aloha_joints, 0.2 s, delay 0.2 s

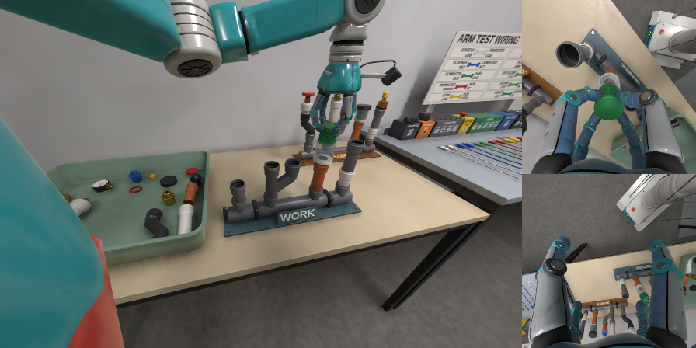R joints 107 40 -78 78 -69 96 151, 487 -100 465, 0 0 -100, 0 100 0, 126, tips 0 -73 123, 72 0 123, 0 72 123, -72 0 123. L joints 64 36 -45 75 66 -102 98, 552 218 266, 2 0 -100, -56 -83 -1, 33, tips 0 23 122, 23 0 123, 0 -24 122, -24 0 122. Torso joints 523. Base. Head 43 33. Camera 142 61 397, 61 57 -55, 68 -73 0
[1.119, 0.630, -0.782, 1.315, 1.159, -1.780, 1.716, 0.26, 0.000, 0.023, 0.122, 0.023, 0.000, 0.123, 0.000, -0.024, 0.122, -0.024, 0.000, 0.122, 1.872, 0.698, -1.369, 1.368, -1.202, 1.667, 2.643, 1.00, 0.000, -0.073, 0.123, 0.072, 0.000, 0.123, 0.000, 0.072, 0.123, -0.072, 0.000, 0.123, 0.523, 0.000, 0.000, 0.000, 0.749, 0.579]

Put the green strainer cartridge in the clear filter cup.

[1.103, 0.626, -0.787, 1.310, 1.148, -1.763, 1.710, 0.15, 0.000, 0.001, 0.110, -0.010, -0.002, 0.103, 0.001, 0.008, 0.103, 0.008, -0.002, 0.102, 1.872, 0.698, -1.369, 1.368, -1.202, 1.667, 2.643, 1.00, 0.000, -0.073, 0.123, 0.072, 0.000, 0.123, 0.000, 0.072, 0.123, -0.072, 0.000, 0.123, 0.523, 0.000, 0.000, 0.001, 0.749, 0.579]
